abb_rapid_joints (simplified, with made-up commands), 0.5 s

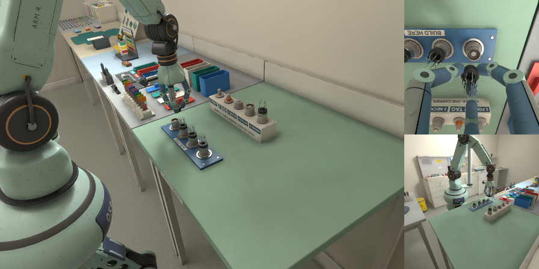R joints -40 19 118 -9 36 -31, 311 270 90, 1 0 -100, 22 98 0, 22, tips 0 -21 146, 15 8 146, -17 10 146. Torso joints 277. Base. Camera 259 -559 497, 13 83 -54, 97 -22 -11
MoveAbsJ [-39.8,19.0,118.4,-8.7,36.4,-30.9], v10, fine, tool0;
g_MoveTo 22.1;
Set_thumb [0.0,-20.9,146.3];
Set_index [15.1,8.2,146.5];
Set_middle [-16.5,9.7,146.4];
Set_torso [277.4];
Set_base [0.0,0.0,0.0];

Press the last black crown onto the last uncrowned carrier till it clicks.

MoveAbsJ [-40.6,19.8,121.1,-9.2,33.3,-29.3], v50, fine, tool0;
g_MoveTo 7.0;
Set_thumb [0.0,-11.9,142.3];
Set_index [5.7,2.4,142.0];
Set_middle [-7.0,2.2,141.4];
